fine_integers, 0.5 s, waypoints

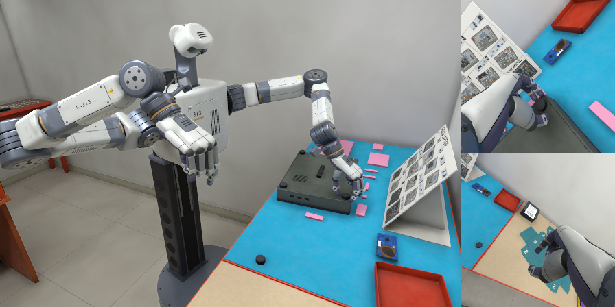R 460 -339 337, 0 0 -100, 98 18 0, 15, tips 15 25 125, 15 68 125, 6 43 74, -10 41 66, -22 39 60. L 581 192 69, -1 -1 -100, -100 -1 1, 35, tips 15 -21 124, 24 -73 126, 6 -69 124, -10 -40 66, -21 -39 59. Base. Camera 867 -690 628, -61 67 -41, 75 66 -5
45997,-33949,33680,20136,24104,1,1527,1462,2529,12465,1542,6800,12534,632,4312,7433,-981,4052,6637,-2156,3900,6003,58082,19207,6892,22214,-22018,-42,3518,1522,-2118,12444,2405,-7323,12581,580,-6950,12424,-974,-4002,6613,-2114,-3860,5918,0,0,0

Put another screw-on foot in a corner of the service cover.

45982,-34001,33608,20140,24110,3,1609,1469,2581,12480,1497,6768,12547,627,4322,7454,-982,4055,6649,-2139,3898,5953,58213,19057,6892,30509,-7103,19,3583,1538,-2126,12447,2330,-7202,12493,579,-7150,12524,-982,-4004,6630,-2087,-3862,5919,-3,-7,-4
